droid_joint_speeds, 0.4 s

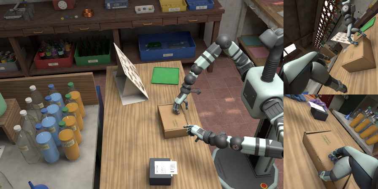R joints 145 -2 15 103 -9 -13 -2, 523 -34 905, -17 16 -97, 92 39 -10, 48, tips 15 9 105, 18 70 105, 3 68 105, -11 65 102. L joints 135 72 41 111 8 -16 -84, 534 216 969, 37 -42 -83, -56 61 -56, 59, tips 13 9 104, 13 -88 104, 5 -37 65, -9 -33 58. Torso joints 618. Base. Camera 831 1120 2069, -4 -75 -65, -99 9 -5

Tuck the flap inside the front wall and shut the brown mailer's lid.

[0.04, 0.01, -0.01, -0.02, -0.01, -0.07, -0.02, 0.43, 0.000, 0.000, 0.000, 0.000, 0.000, 0.000, -0.001, -0.003, 0.000, 0.002, -0.007, 0.000, 0.00, 0.02, 0.00, -0.02, -0.01, -0.01, 0.00, 0.28, 0.000, -0.007, 0.002, 0.000, 0.005, 0.003, 0.000, 0.000, -0.002, 0.000, -0.002, -0.003, 0.000, 0.000, 0.000, 0.000]
